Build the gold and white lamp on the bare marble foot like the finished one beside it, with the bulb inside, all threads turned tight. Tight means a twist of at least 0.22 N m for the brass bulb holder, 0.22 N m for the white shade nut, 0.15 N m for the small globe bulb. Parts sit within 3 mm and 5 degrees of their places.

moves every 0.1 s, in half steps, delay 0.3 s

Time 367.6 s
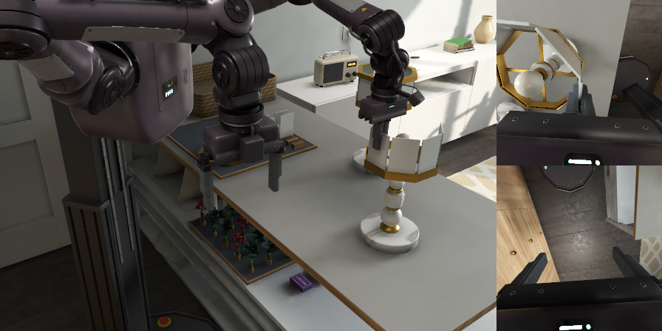C529 R501610425500600500588500548110e432529399 L583637524500600500414500449002e535548579

hold
hold
hold
L496488502
L496472502
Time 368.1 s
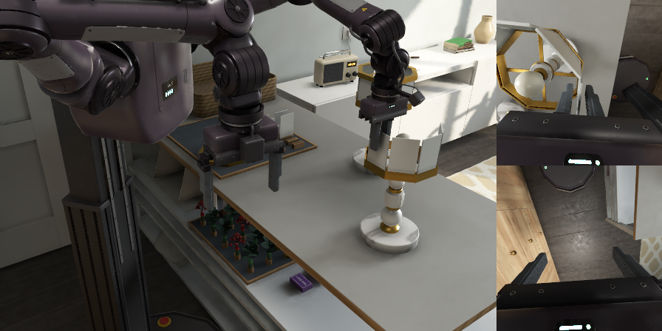C529 R501610425500600500588500548110e432529399 L583637524500600500414500449020e535548579

L497450504
L497430504e484456488
L494434514e480452497
L489454535e484470520
L485480569498494501500e483490557
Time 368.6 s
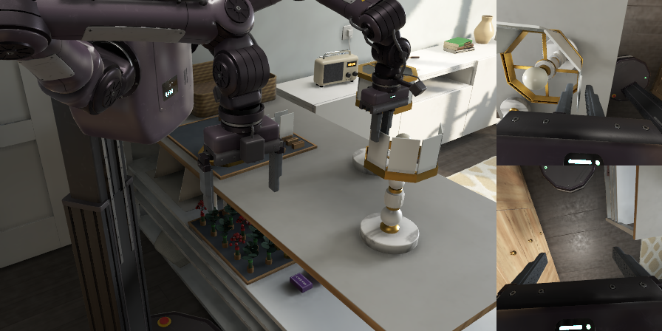C529 R501610425500600500588500548110e432529399 L583629524500600500414500449020e534545579

L480494602496486500500
L473506623495478498500
L469514628492472498500
L466524623492466498500
L463534617492462498500
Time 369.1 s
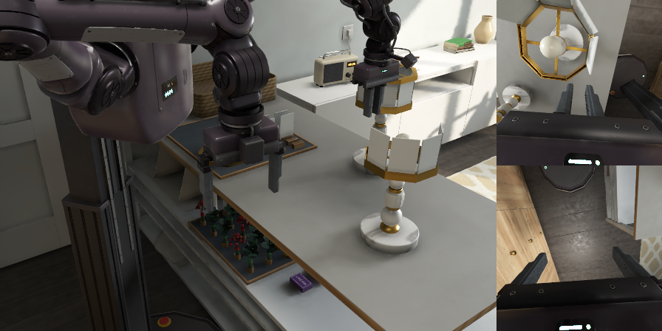C529 R501611425500600501588500548110e432529399 L579621541501600498418500443020e528538592

L461550609492460498500
L461564601494456497500
L459576593493454495500
L456586583494452494500
L451588578497452495500
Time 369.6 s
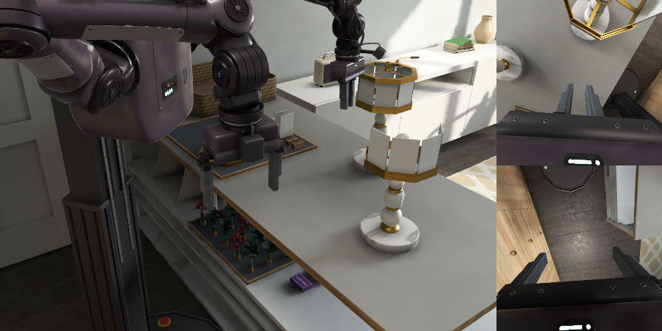C529 R501610425500600500588500548110e432529399 L569632574506599491443496418020e511552625

Re506498503 L448586580499450494500e408566536
L447578588500450491500e402546528
L442576606501446490500e390532523
L442560608503450489500e393526512
L445546609506454490500e403524502
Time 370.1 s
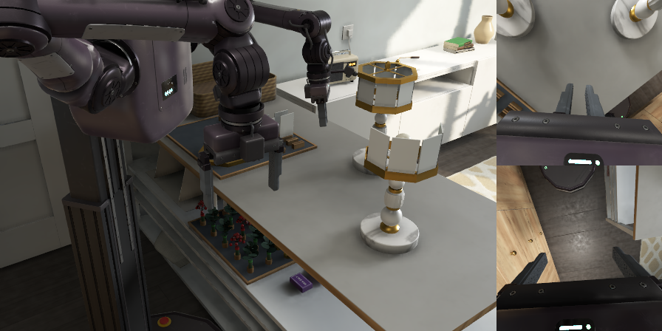C529 R501610426500600500588500548110e432529399 L558655596515598491484494402020e488574640

L447538613507456492500e407522496
L445532618507458492500e410518489
L447524617507462492500e420512486
L446520620507466492500e432506484
L448518619507470492500e446504484
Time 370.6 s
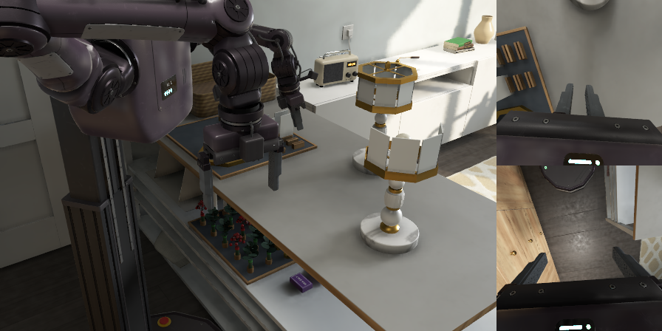C529 R501610425500600500588500548110e432529399 L542670628525597505530497405020e458582643

L448516619506476494500e458504486
L452516610505486497500e472502490
L458514595504494498500e484496495
L468514572e495498498
L477514546
